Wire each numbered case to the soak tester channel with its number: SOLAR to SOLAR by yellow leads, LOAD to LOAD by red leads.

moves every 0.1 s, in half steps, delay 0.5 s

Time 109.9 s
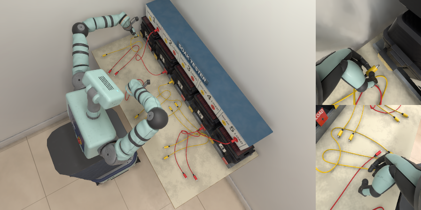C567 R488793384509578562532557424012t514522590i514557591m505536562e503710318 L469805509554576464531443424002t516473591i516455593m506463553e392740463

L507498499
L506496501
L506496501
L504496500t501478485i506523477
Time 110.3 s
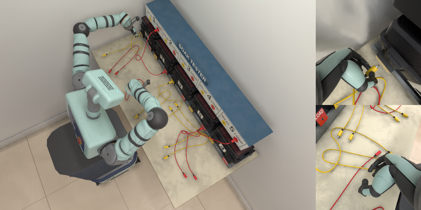C567 R488793384509578562532557424012t514522590i514557591m505536562e503710318 L469805509554576464531443424002t516473591i516455593m506463553e393740463

L504494500
hold
hold
hold
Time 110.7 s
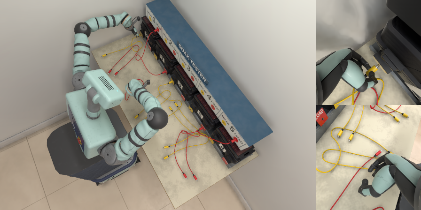C567 R488793384509578562532557424012t514522590i514557591m505536562e503710318 L471805509554576464531443424002t516473591i516455593m506463553e395740463

hold
hold
hold
hold
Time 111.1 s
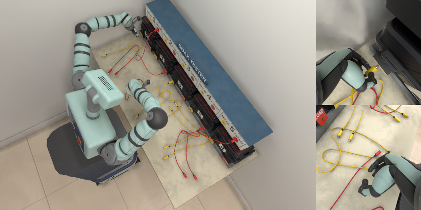C567 R488793384509578562532557424012t514522590i514557591m505536562e503710318 L471805510554576464531443424002t515473591i516455593m506463553e395741464

L502492496
L501492494
L501490494
L502490496
L501492498
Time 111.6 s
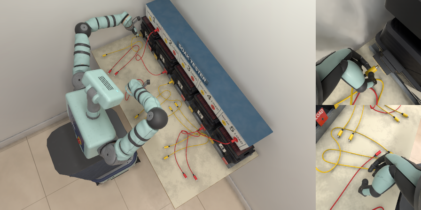C567 R488793384509578562532557424012t514522590i514557591m505536562e503710318 L471805510554576464531443424002t515473591i516455593m506463553e396741464

hold
L503494497
L503496497
L504494495
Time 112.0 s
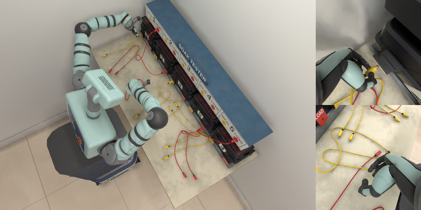C567 R488793384509578562531557424012t514522590i514557591m505536562e503710318 L471805510554576464531443424002t515473591i516455593m506463553e395740463

L504492495
L505492498
L507492499
L507490499
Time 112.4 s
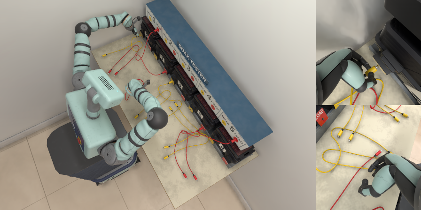C567 R488793384509578562532557424012t514522590i514557591m505536562e503710318 L471805510554576464531443424002t514473591i516455593m506463553e395741463

hold
hold
hold
hold
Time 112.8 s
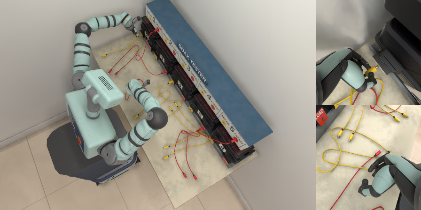C567 R488793384509578562532557424012t514522590i514557591m505536562e503710318 L471805510554576464531443424002t514473591i516455593m506463553e396741464

hold
hold
hold
L503492493501492498500
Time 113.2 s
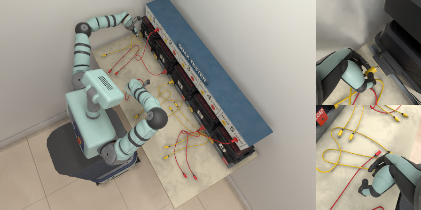C567 R488793384509578562532557424012t514522590i514557591m505536562e503710318 L471805510554576464531443424002t513473591i515455593m506463553e396741464

L502492490501486498500
L502492490503484499500
L502492490503482499500
L503492493500488500500
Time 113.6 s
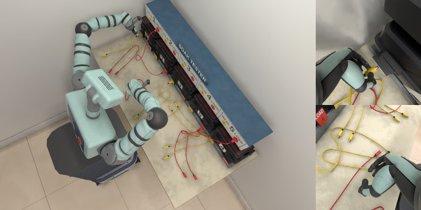C567 R488793384509578562532557424012t514522590i514557591m505536562e503710318 L471805510554576464531443424002t513473591i515455593m506463553e396741464

L506492496500494500500
hold
L507492499
L509492500
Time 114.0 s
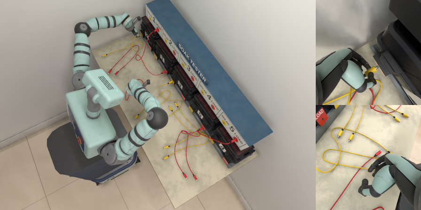C567 R488793384509578562531557424012t514522590i514557591m505536562e503710318 L472805509558576472540443428002t514473591i515455593m506463553e395740463

hold
Lt505479486i507524476
hold
hold
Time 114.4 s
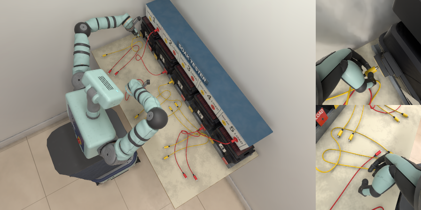C567 R488793384509578562532557424012t514522590i514557591m505536562e503710318 L472805509559576473543443430002t513473591i515455593m506463553e395740463

L509492500
L513492501
L513490499
L513488499
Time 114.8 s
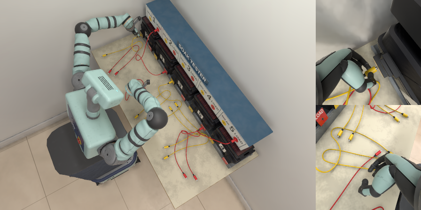C567 R488793384509578562532557424012t514522590i514557591m505536562e503710318 L472805510559576473543443430002t513473591i515455593m506463553e396740463

L511490500
L508492501
L506494501
L509496500
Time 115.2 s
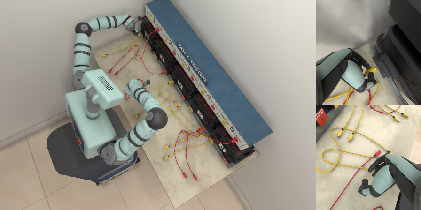C567 R487793384509578562532557424012t514522590i514557591m505536562e503710318 L473805510559576473543443430002t514473591i515455593m506463553e397740463

L510498498
L512498497
L512496497
L513494495t504478484i506524478
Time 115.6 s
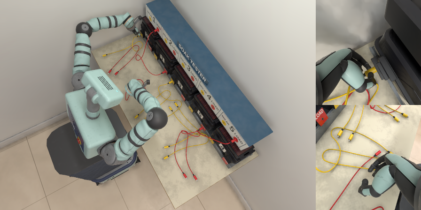C567 R487793384509578562532557424012t514522590i514557591m505536562e503710318 L473805510559576473542443430002t513473591i515455593m506463553e398740463

L514494497
L513494499
hold
hold
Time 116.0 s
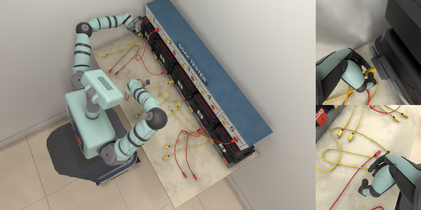C567 R487793384509578562532557424012t514522590i514557591m505536562e503710318 L474805510559576473542443430002t513473591i515454593m506463553e398740463

hold
R516498494502488496500 L506494496t502488493i503514490
R531498489505476493500 L501496492t501500500i500501500
R544496484507464488500 L500496491t500501500i500499500
R552496481507456483500 L500494491t500502500i500499500
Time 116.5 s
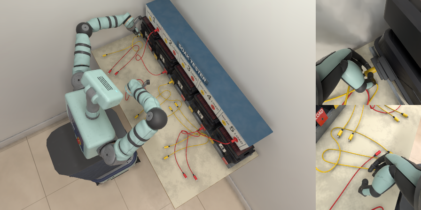C567 R487793384509578562532557424012t514522590i514557591m505536562e503710318 L474805510559576473543443430002t513473591i515454593m506463553e398740463

R557496479506456481500 L499492493t500503500i500499500
R560496478504458480500 L495490496t500504500i500499500
R564496478503460477500 L486482498t500507500i499490499m500501503
R566496478501462477500 L475476498500498500500t500505500i499489497m500501506
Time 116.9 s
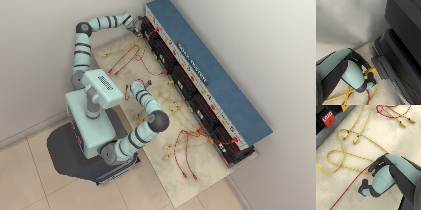C567 R492793383503576565543558430012t514522590i514557591m505536562e505710315 L474805510559576474542443430002t513473590i515453593m506463553e397740463

R566498478498464475500 L462474492497492503500t501501500i499491498m500501506
R566500478497464472500e521522457 L454476485491484505500i500498499m499500505
R566502478495464472500e522524459 L457480479483472508500m499499504
R563504479495466472500e516520468 L462484477479458513500i500502500
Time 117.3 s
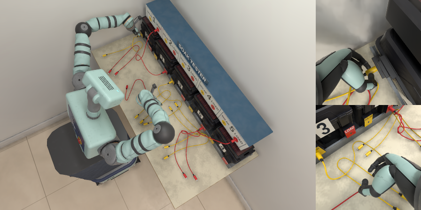C567 R505793379492574567571552452012t514522590i514557591m505536562e509710303 L473804510559576473542443430007t513477590i515450594m506463553e396740463

R558506482492466468500e516524472 L465484476478452515500
R555508483490466467500e517528477 L465486474480450515500
R548510486489470469500 L466486472481450518500
R538512488490474474500e512520492 L465486470483450519500
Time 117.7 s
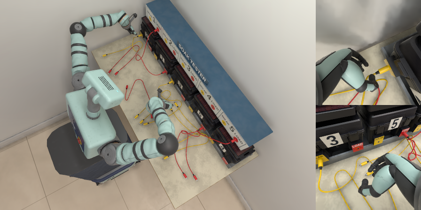C567 R520793375487577562590535475012t514522590i514557591m505536562e513713292 L464799508559577475550441437014t514479591i514441592m505464560e389739462

R529520489493482482500e519532491 L465488470487450520500
R522524490496492489500e519530497 L466488468488452523500
R511516494 L467488466488452523500
L467490466490450524500
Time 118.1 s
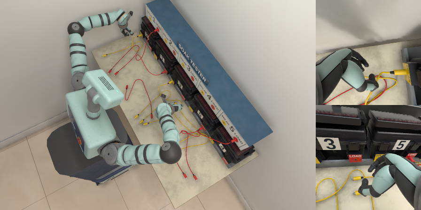C567 R533796371491584554599512499012t514522590i514557591m505536562e516718284 L457797504559580485574440469013t514479591i514443592m505463562e386738462

R496498498500500500500 L466490468493450525500
L469490467495452526500e512502503
L471492466494452528500
L471494466496452529500
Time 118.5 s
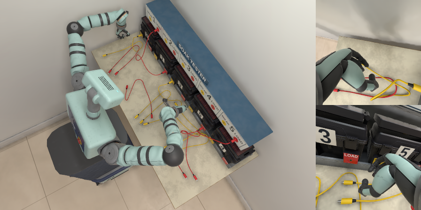C567 R539801369495588548599500510012t514522590i514557591m505536562e519722282 L449795498549587497587451505013t514479591i514443592m505463562e386737461

L472496468500452530500
R499496497 L474496469502454531500
L474498469502454531500
L476500470504454532500
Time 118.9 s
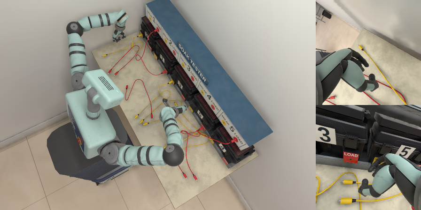C567 R539801369495588548599500510012t514522590i514557591m505536562e520723282 L441794491531595508586469540013t514479591i514443592m505463562e385737461

L479500473505456535500
L481502474505458535500
L482504475506458535500
L484506478508458536500
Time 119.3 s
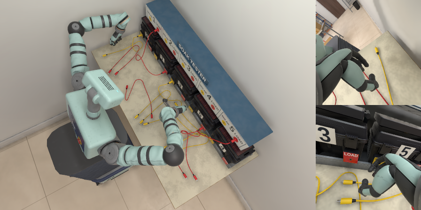C567 R539801369495588548599500510012t514522590i514557591m505536562e520723282 L434794484500599515568489573013t514479591i514443592m505463562e387737461

L485508480509462534500
L486510483508466532500
L487518484506478522500
L488522486503488512500
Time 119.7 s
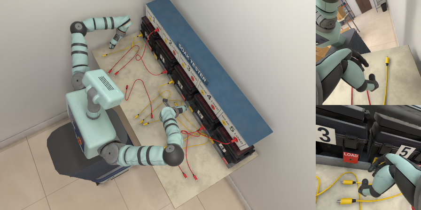C567 R539801369495588548599500510012t514522590i514557591m505536562e520723282 L429795479473595515545499589013t514479591i514443592m505463562e390737462

L491512490
L496502494
hold
hold
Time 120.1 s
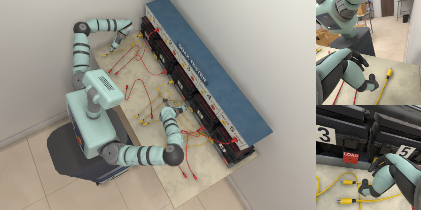C567 R539801369495588548599500510012t514522590i514557591m505536562e520723282 L425798475446584510519501598013t514479591i514443592m505463562e394739463

hold
hold
hold
L500496500
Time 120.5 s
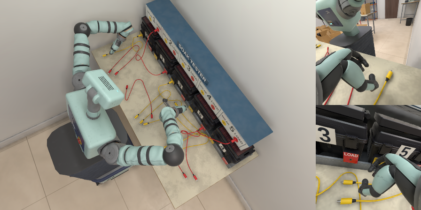C567 R539801369495588548599500510012t514522590i514557591m505536562e520723282 L424801474443582508515501599013t514479591i514443592m505463562e394740463

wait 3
R496530520 L487508499502492501500
R492560543 L474520500502482501500
R494564545502498501500 L467528505500476500500
R494554534 L465528506500472500500
R496538520 L469522502502476501500
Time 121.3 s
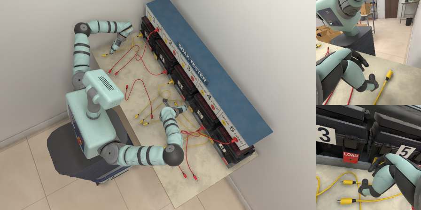C567 R539801369495588548599500510012t514522590i514557591m505536562e520723282 L424801474443582508516501599013t514479591i514443592m505463562e394740463

R496524509501500498500 L474518500503484499500
R499512502 L469530495
R498506499 L461542494
L469536495500500500500
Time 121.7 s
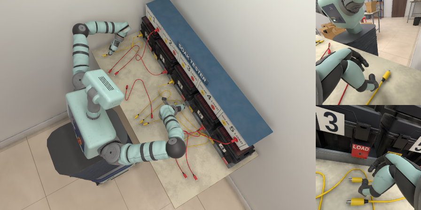C567 R538811376494588548599500511012t514522590i514557591m505536562e524730293 L420805475442582502504500600013t514479591i514443592m505463562e390743464

R499500497m500500501 L482524497
L493512497
L497504497
L499500497
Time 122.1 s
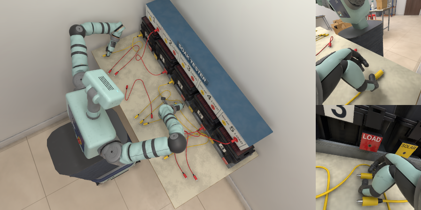C567 R538818380495587548599500511012t514522590i514557591m505536562e525735298 L413812475443582495491499600013t514479591i514443592m505463562e385745464

Rm499501502
Rt500500501
hold
Lt499499500
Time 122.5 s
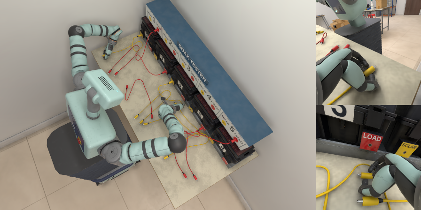C567 R538818380495587548599500511012t514521590i514557591m505536562e525735298 L408818475443582495491500600013t514479590i514443591m505463562e384747464

hold
Rt500502500i500498500 Li500502501
Rt501505500i501495500m501500500 Lt500496500i500504501
Lt500496500
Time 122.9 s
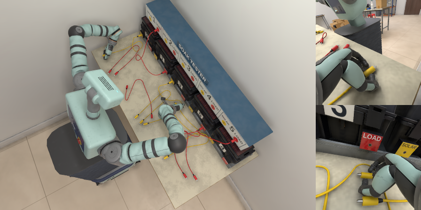C567 R538818380495587548599500511012t514522590i514557591m505536562e525735298 L408819475443582495491499600013t515479590i514443591m505463562e384747464

Rt500504500i500495500 Lt500496500i500505500
Rt499497500i500495500 Lt500501500i501505500
Rt499497500i500495500 Lt499503500
Ri500499500 Li500505500
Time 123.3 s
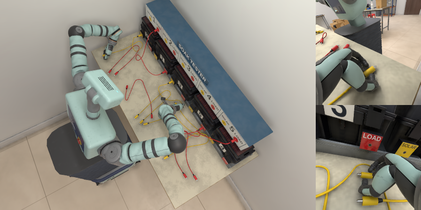C567 R538818380495587548599500511012t514522591i514557591m505537562e525735298 L408819475443582495491499600012t515478590i514443591m505463562e384747464

Rt500508497i501493496m499500500 Li500505500
Rt502518492i503486490m500500498
Rt503524486i505480484m500500497
Ri504482486 Lt500492497i501506496
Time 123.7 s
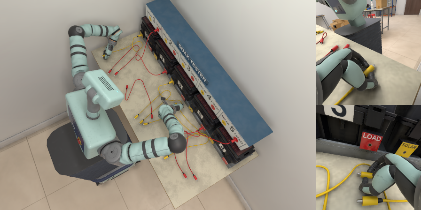C567 R538818380495587548599500511006t515525590i515551592m506537562e525735298 L409819475443582495491499600007t515475590i515449591m505463562e384747464

Ri504482488m500500497 Lt501482492i503514490m500500497
Rt502517491i503486492 Lt503475487i505519484
Rt502515492i502487493m500500497
Rt502511494i502489495 Lt503476487i505520485m500500498
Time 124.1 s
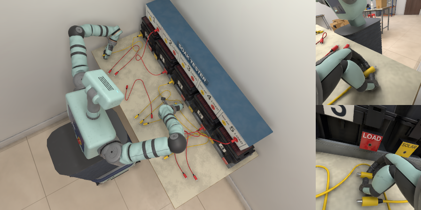C567 R538819380495587548599500511003t515526590i516548590m505536561e525735298 L408819475443582495491499600007t515477590i515452591m505463562e384747464

Rm500500498 Lt502477487m500500498
Rt501509495i501491496m500500498 Li505520484m500500498
Rm500500498 Lm500500498
Rm500501498
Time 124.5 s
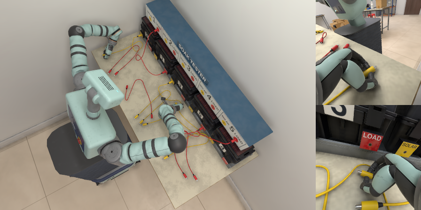C567 R538819380495587548599500511001t515528589i516547589m505537557e525735298 L408819475443582495491499600004t515474589i516454590m505462560e384747464

Lm500500498
hold
R499492497 L499492497m500500498
R497484497 L502486496
